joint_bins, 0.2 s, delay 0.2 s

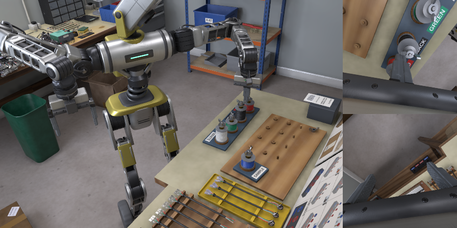R joints -13 127 21 118 -56 78 -145, 352 -305 291, 0 0 -100, 0 100 0, 110. L joints 104 107 -111 128 -97 87 -25, 258 423 123, -1 0 -100, -73 -68 1, 0. Torso joints 420. Base. Camera 1229 -305 868, -77 29 -56, 39 92 -7

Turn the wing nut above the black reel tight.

129 128 128 129 128 128 128 255 125 127 128 142 126 127 159 0 128 128 128 128
